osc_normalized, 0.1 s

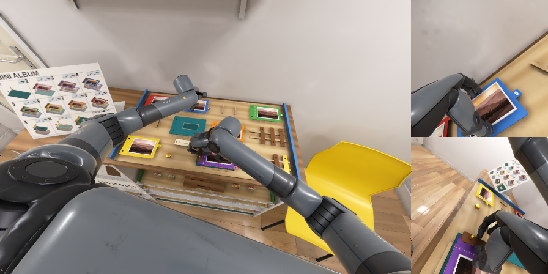R 415 147 39, 1 -2 -100, 0 100 -2, 6, tips 17 29 108, 25 59 109, 6 45 64, -14 42 57. L 704 286 35, 0 1 -100, -98 -19 0, 68, tips 16 -5 124, 27 -89 125, 6 -89 125, -16 -89 121. Base. Head 19 56. Camera 117 23 645, 53 18 -83, 32 -95 0

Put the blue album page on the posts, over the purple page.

[0.000, 0.001, -0.036, 0.000, 0.000, 0.000, 1.00, 0.000, 0.000, 0.000, 0.000, 0.000, 0.000, 0.000, 0.000, 0.000, 0.000, 0.000, 0.000, 0.000, 0.000, 0.000, 0.000, 0.000, 0.000, -0.42, 0.000, 0.000, 0.000, 0.000, 0.000, 0.000, 0.000, 0.000, 0.000, 0.000, 0.000, 0.000, 0.000, 0.000, 0.000, 0.000, 0.000]
